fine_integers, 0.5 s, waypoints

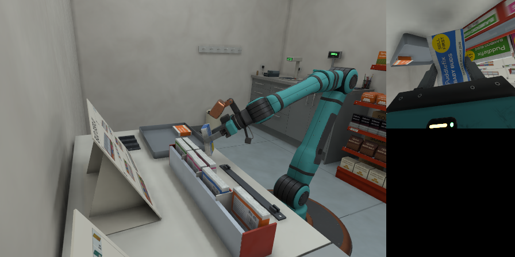R 467 -219 112, 45 -69 -57, 84 55 -1, 64. Base. Camera 1144 365 455, -67 -67 -33, -72 70 3
46651,-21877,11243,10615,19630,-5641,6439,0,0,0

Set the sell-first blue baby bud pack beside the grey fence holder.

46391,-18948,8158,11796,16716,-7963,6405,-1,26,0
